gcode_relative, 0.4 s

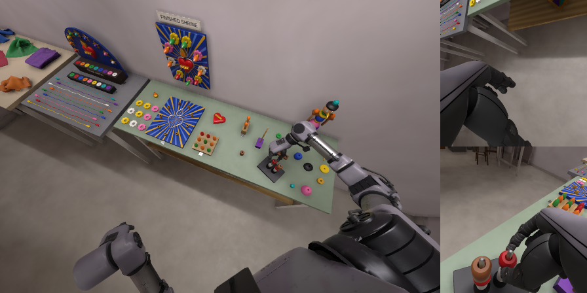R 304 -413 120, -35 13 -93, 45 89 -4, 12, tips 15 28 124, 22 64 125, 5 46 62, -12 43 55, -28 41 51. L 276 328 225, -34 28 -90, -93 1 36, 96, tips 15 12 123, 26 -105 124, 5 -106 125, -16 -106 122, -40 -102 103. Base. Head -28 66. Camera 213 -28 887, 36 -19 -91, -47 -88 0

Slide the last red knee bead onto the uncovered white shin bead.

T1 G91 G1 X-0.5 Y0.6 Z-28.8 A0.0 B0.0 C0.0 S0.0
